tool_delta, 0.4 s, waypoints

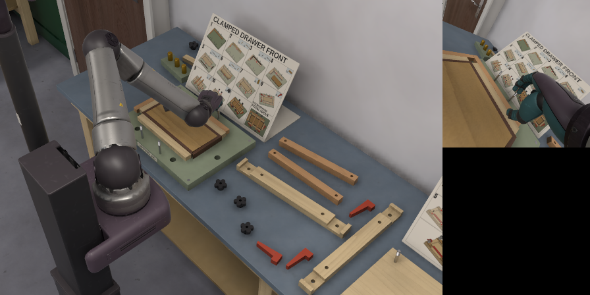R -53 1325 1488, 8 93 37, 21 -37 90, 44, tips 15 17 124, 23 76 125, 7 76 125, -10 40 66, -21 39 59. Base. Camera 1440, 0 71 70, 100 0 0

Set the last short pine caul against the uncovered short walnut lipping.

R495530505503496508499t500499500i500500500m500500500r500500499l500501500 B500500500
